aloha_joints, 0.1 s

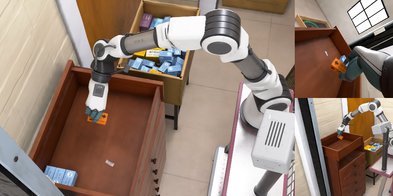R joints -22 26 -17 95 -116 -63 44, 857 133 1065, 33 19 -93, -23 97 11, 14, tips 15 26 124, 15 68 125, 6 44 66, -10 41 59. Camera 468 647 2175, 18 -48 -86, -97 -25 -6
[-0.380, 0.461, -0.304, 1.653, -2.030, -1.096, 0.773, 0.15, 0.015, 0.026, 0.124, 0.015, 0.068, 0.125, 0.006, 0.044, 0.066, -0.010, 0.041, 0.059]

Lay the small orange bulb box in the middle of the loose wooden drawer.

[-0.428, 0.540, -0.317, 1.572, -2.107, -1.140, 0.963, 0.00, 0.015, 0.033, 0.123, 0.015, 0.061, 0.124, 0.006, 0.044, 0.066, -0.010, 0.041, 0.059]
